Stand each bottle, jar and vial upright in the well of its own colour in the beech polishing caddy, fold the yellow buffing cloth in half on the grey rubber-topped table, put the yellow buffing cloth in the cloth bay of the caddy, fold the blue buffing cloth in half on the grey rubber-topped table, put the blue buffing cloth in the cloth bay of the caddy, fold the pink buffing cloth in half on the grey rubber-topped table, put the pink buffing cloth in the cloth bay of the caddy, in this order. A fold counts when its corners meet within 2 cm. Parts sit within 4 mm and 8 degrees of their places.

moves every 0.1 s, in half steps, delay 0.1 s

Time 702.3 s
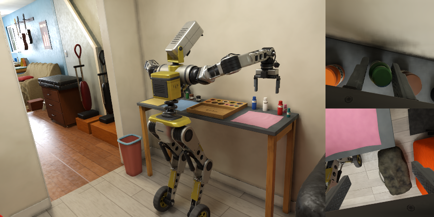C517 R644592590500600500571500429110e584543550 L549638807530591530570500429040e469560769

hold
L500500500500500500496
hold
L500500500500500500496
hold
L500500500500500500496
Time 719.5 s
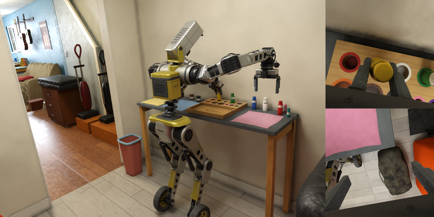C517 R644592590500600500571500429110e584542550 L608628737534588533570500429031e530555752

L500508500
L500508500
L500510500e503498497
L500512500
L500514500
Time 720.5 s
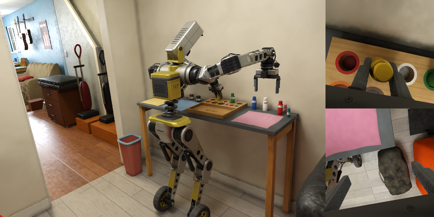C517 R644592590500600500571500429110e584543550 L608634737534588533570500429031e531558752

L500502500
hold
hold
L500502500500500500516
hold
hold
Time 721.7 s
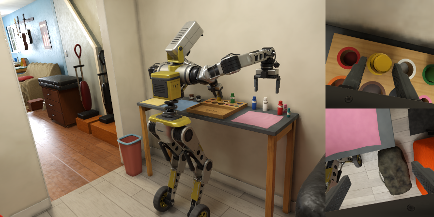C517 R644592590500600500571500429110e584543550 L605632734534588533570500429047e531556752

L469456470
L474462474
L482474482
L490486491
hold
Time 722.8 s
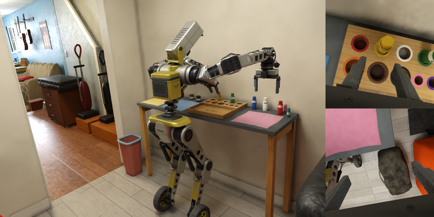C517 R644592590500600500571500429110e584543550 L597621730533588533570500429050e525548754

L442498556
L434498562
L435500566
L436504569499500502503
L439510572497500503500e419504520
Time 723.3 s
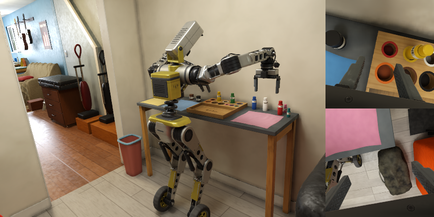C517 R644592590500600500571500429110e584543550 L581621745534588533570500429053e505547764

L445516574496498505500e425506515
L455526574496498505500e438516511
L467538571496500505500e452520509
L486552556497500503500e484524506
L503560538
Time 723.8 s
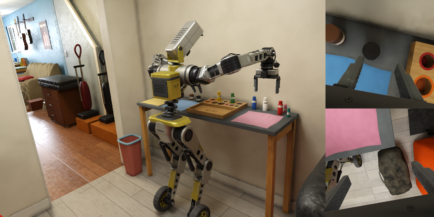C517 R644592590500600500571500429110e584543550 L567627765530591530570500429056e486551769

L512552524
L513538514
L510526509
L507520506
L503512503
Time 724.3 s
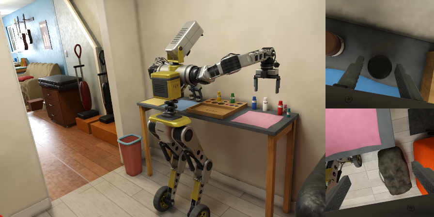C517 R644592590500600500571500429110e584542550 L569640772530591529570500429056e490557769

hold
hold
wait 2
L500500500500500500496
hold
L500500500500500500496
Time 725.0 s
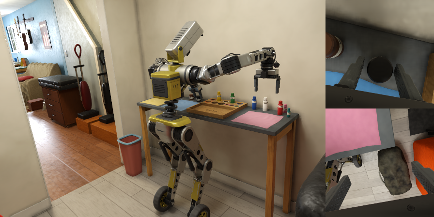C517 R644592590500600500571500429110e584542550 L570641773530591530570500429052e491558769

hold
L500500500500500500496
hold
L500500500500500500496
hold
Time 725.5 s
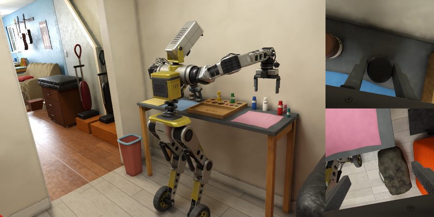C517 R644592590500600500571500429110e584542550 L570641773530591530570500429044e491558769

L500500500500500500496
hold
L500500500500500500496
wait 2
L499488498
L497472497
L496452493
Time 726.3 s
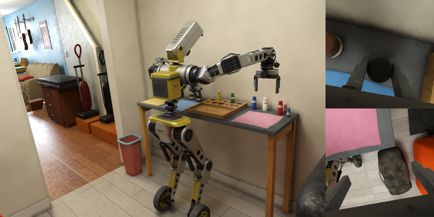C517 R644592590500600500571500429110e584542550 L569639772530591529570500429041e490557769

L499438483
L509448455
L519468426
L527486414e555482489
L532496411
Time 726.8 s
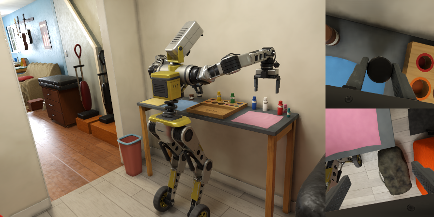C517 R644592590500600500571500429110e584542550 L572627760530591530570500429041e491551768

L537500411
L546500415
L556500423
L564500429
L568500432
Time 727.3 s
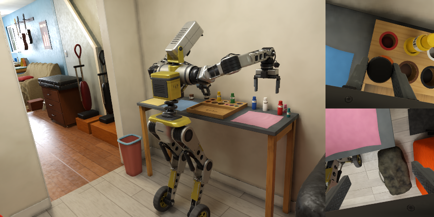C517 R644592590500600500571500429110e584543550 L584627737529591530570500429041e513550762

L568500432
L566500432
L565500436e569506443
L556504445
L541510458
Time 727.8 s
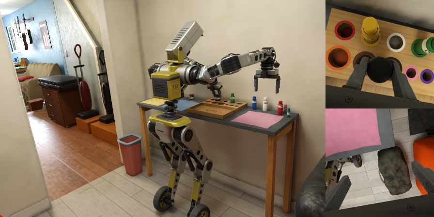C517 R644592590500600500571500429110e584543550 L603627719529591530571501429041e534553748

L522516475
L507518492
L500514500
hold
hold
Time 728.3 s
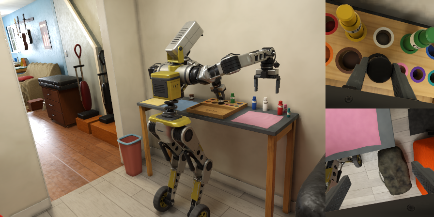C517 R644592590500600500571500429110e584543550 L607631714530591530570500429041e540556742

hold
L500502500
L500506500
L500508500
L500508500
L500510500
L500512500
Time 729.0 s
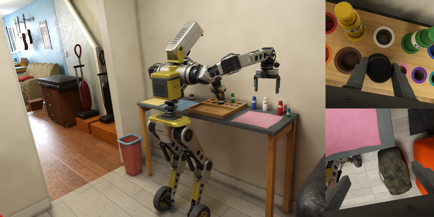C517 R644592590500600500571500429110e584543550 L607633714530591530570500429041e540557742

L498514499
L498514499
L500514500
L500514500
L500512500
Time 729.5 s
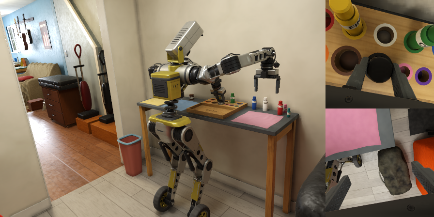C517 R644592590500600500571500429110e584543550 L607637714530591530570500429041e541559742

L500508500
hold
hold
L500500500500500500510
L500500500500500500509
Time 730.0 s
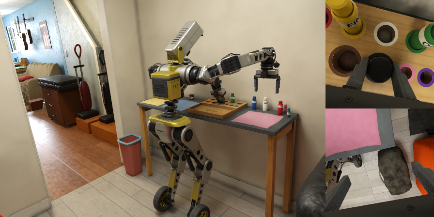C517 R644592590500600500571500429110e584543550 L607639714530591530570500429041e541560742

hold
hold
L500498500
L499490498
L495480494
L492464491
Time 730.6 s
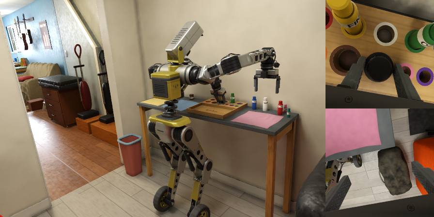C517 R644592590500600500571500429110e584543550 L606637714530591530570500429050e541560742

L490452491
L490458491
L493472494
L497488497
hold
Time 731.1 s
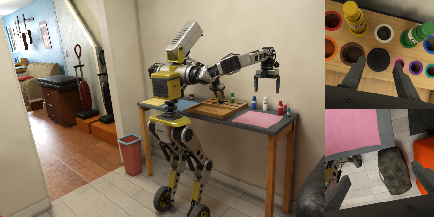C517 R644592590500600500571500429110e584543550 L604627712530591530570500429050e539554743

hold
L493500510
L481498524
L465498540
L453498555500500500503
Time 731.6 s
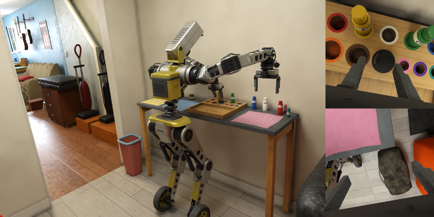C517 R644592590500600500571500429110e584543550 L601627715530591530570500429050e537553745

L442496569
L436496575
L436496577
L434496576
L434496576
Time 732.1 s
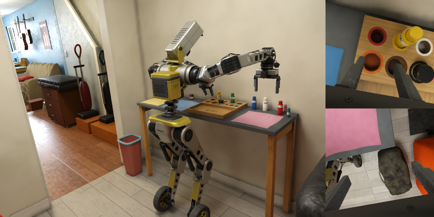C517 R644592590500600500571500429110e584543550 L585626735530591530570500429053e518550759

L436496577500500500503e407490531
L438496578
L440496578
L445498582
L448500587
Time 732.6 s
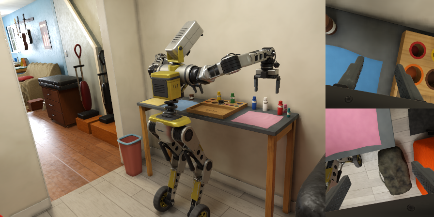C517 R644592590500600500571500429110e584542550 L567625757530591529570500429056e492549768

L451500588
L455502589
L459506590
L464514587e462508495
L483538572
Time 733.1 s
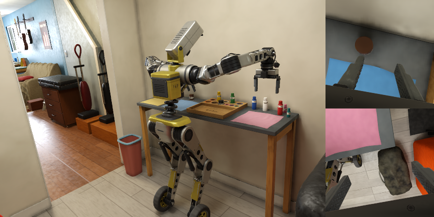C517 R644592590500600500571500429110e584542550 L555626781530591529570500429056e471553768

L503556555
L511556532e527530508
L511544518e521532506
L510532509e513524504
L508522507
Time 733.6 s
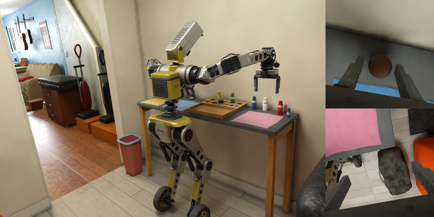C517 R644592590500600500571500429110e584543550 L556639793530591529570500429056e473559769

L505512504
hold
hold
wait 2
L500500500500500500496
hold
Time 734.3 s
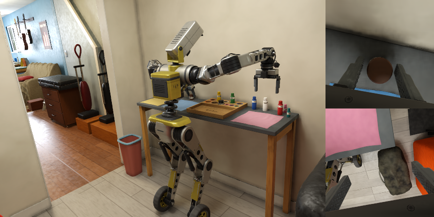C517 R644592590500600500571500429110e584543550 L557641793530591530570500429056e475560770

L500500500500500500496
hold
L500500500500500500496
hold
L500500500500500500496
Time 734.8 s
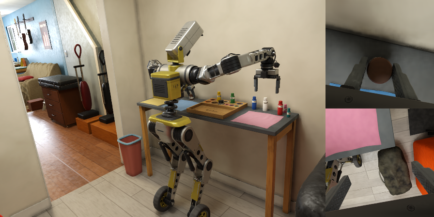C517 R644592590500600500571500429110e584543550 L557641793530591530570500429044e475560770

hold
L500500500500500500496
hold
L500500500500500500496
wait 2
L498488499
L499474498
L498454491
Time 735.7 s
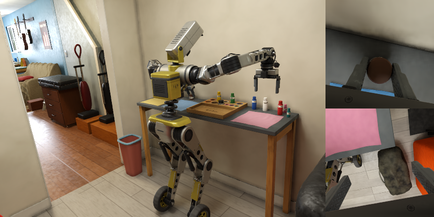C517 R644592590500600500571500429110e584543550 L556640793530591530570500429041e475560770

L499442481
L510450457
L525468430
L533484416
L535496415e549486502
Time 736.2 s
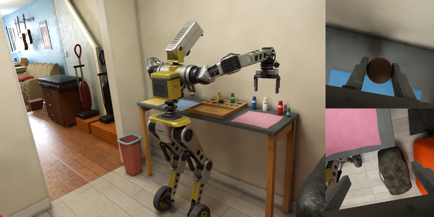C517 R644592590500600500571500429110e584543550 L559628784530591530570500429041e474556769

L536500413
L536500413
L536500413
L538498413
L545498417
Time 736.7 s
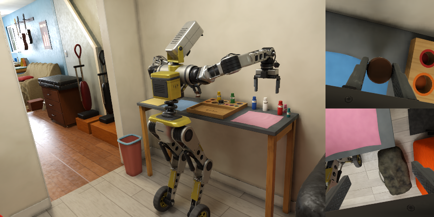C517 R644592590500600500571500429110e584543550 L568627759530591530570500429041e489553769

L554500422
L561500428e589496474
L563500433e589496466
L565498434
L563500435
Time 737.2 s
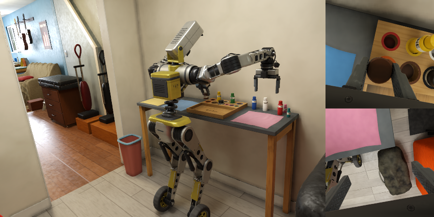C517 R644592590500600500571500429110e584542550 L584627738530591530570500429041e513553763

L553506447
L541510460
L523516480
L506518493
L500512500
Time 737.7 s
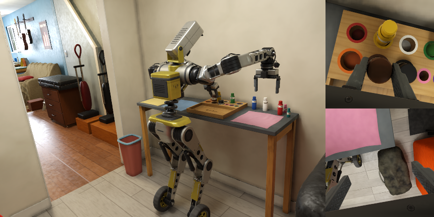C517 R644592590500600500571500429110e584543550 L596630725530591530570500429041e528556754

hold
hold
hold
L500504500
L500506500
L500508500
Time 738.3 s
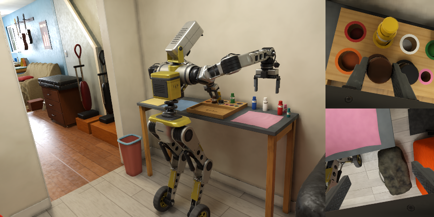C517 R644592590500600500571500429110e584543550 L596632725530591530570500429041e529557754

L500508500
L500510500
L500512500
L500514500
L500516500
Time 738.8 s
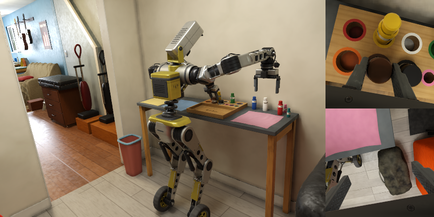C517 R644592590500600500571500429110e584543550 L596634725530591529570500429041e529559754

L500516500
L498514499
L498510499
L500506500
hold
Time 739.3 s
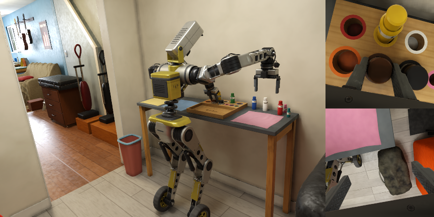C517 R644592590500600500571500429110e584543550 L596638725530591530570500429041e530561753

hold
L500502500500500500510
L500502500500500500508
L501498498
L499490498
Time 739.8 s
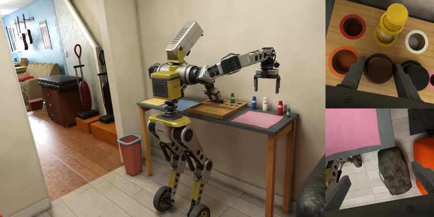C517 R644592590500600500571500429110e584543550 L596639725530591530570500429049e530561753

L495478494
L492462493
L490452491
L490460491
L493474494
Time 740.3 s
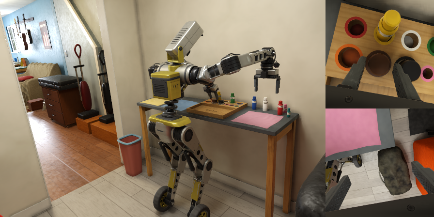C517 R644592590500600500571500429110e584543550 L595631724530591530570500429049e528556754

L497488497
L500496500
hold
hold
L491500510
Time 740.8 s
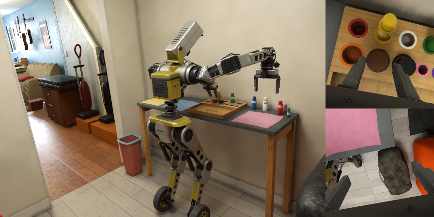C517 R644592590500600500571500429110e584543550 L594627723530591530570500429049e528554754

L481500522
L466498538500498500500
L453498553500498500503
L444498565500498500500
L437496571500496500500
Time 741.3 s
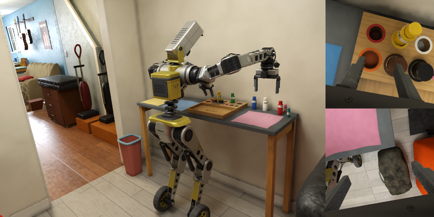C517 R644592590500600500571500429110e584543550 L585627733530591530571500429052e519553760

L433496572
L433498572499496502500e409490526
L435496573
L435496573500496500503
L434498575502496501500
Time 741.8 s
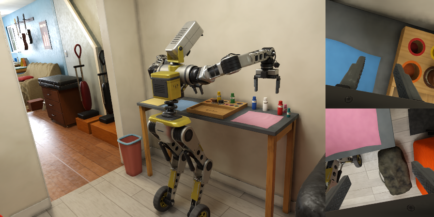C517 R644592590500600500571500429110e584543550 L567626753529591530573500432053e494552768

L435498573502496501500
L435496573500496500500
L437496573500496500500
L436498575
L438498578499496502500e428508481
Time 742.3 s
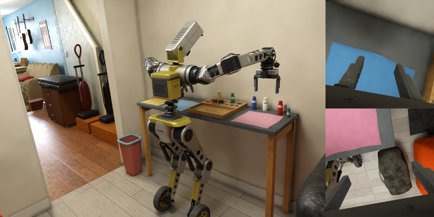C517 R644592590500600500571500429110e584543550 L549625774528591532575500434055e467555768

L442498579e441508481
L443500579500496500500e447512480
L443502581502494501500
L445502582
L449506581500496500500
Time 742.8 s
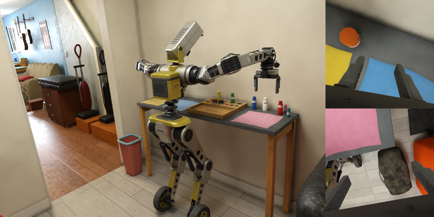C517 R644592590500600500571500429110e584543550 L533625796526591533578500437055e451558763

L456516579500496500500
L476538566
L496558549500498500500
L507554531
L510542517
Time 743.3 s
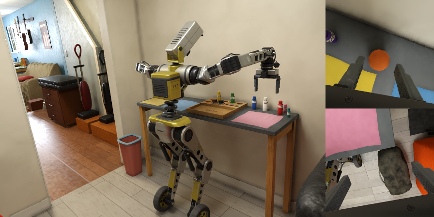C517 R644592590500600500571500429110e584543550 L526635814526591533579500439055e451561763

L509530511
L506522508
L505512504
hold
hold
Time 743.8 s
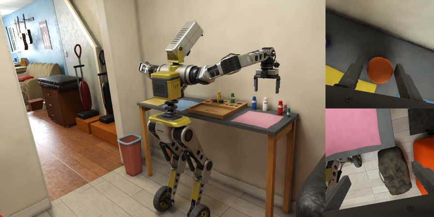C517 R644592590500600500571500429110e584543550 L528641816526591533579500439055e456562765

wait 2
L500500500500500500496
hold
L500500500500500500496
hold
L500500500500500500496
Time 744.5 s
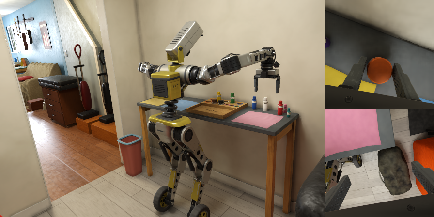C517 R644592590500600500571500429110e584543550 L528641816526591533579500439047e456562765

hold
L500500500500500500496
hold
L500500500500500500496
hold
L500500500500500500496
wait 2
L499486498
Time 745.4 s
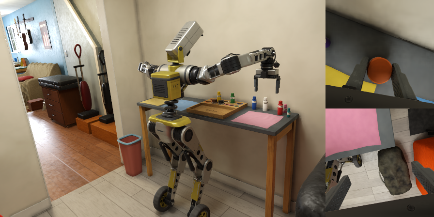C517 R644592590500600500571500429110e584543550 L528641816526591533579500439041e456562765

L497472495
L501450488
L510440474
L529452452500502500500
L547476431500504500500
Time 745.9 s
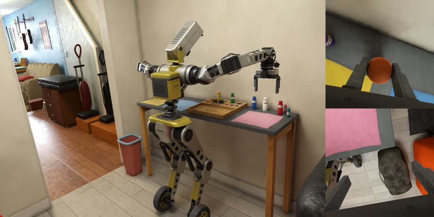C517 R644592590500600500571500429110e584543550 L528631813526591533579500439041e452561764

L558490423500504500500
L560496422500504500500
L561500420500504500500
L561500420500504500500
L561498420500504500500e558486515
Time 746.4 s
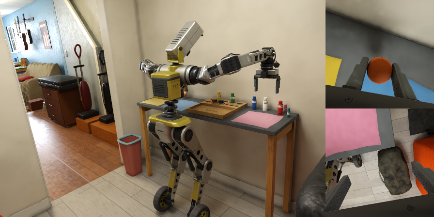C517 R644592590500600500571500429110e584543550 L543628792527591533577500436041e459559766

L561498420500506500500e567486513
L560498422e572488511
L560500422498504499500e575490507
L559498419498506499500
L559498419
